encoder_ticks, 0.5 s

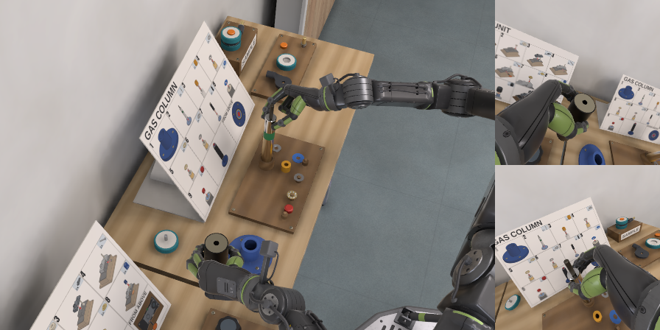R joints 43 33 -46 101 21 -56 101, 616 -96 185, 39 68 -62, 87 -50 0, 21, tips 15 27 125, 24 62 126, 7 64 126, -10 40 61, -21 40 55. L joints 30 83 -42 116 35 -24 118, 524 319 237, 49 -69 -53, -82 -57 -1, 40, tips 16 -18 124, 23 -72 125, 6 -74 125, -10 -43 56, -22 -42 51. Torso joints 412. Base. Camera 153 937 1427, 28 -56 -78, -87 -49 4
2535,2423,1529,3197,2288,1415,3192,21,15,27,125,24,62,126,7,64,126,-10,40,61,-21,40,55,2391,2995,1565,3373,2447,1776,3396,40,16,-18,124,23,-72,125,6,-74,125,-10,-43,56,-22,-42,51,412,0,0,2048

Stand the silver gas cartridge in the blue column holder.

2603,2380,1513,3248,2314,1310,3196,6,18,53,116,22,51,122,6,50,120,-10,40,57,-21,40,52,2391,2997,1565,3375,2448,1777,3396,25,18,-46,116,22,-59,122,6,-59,121,-10,-44,56,-22,-42,51,412,0,0,2048
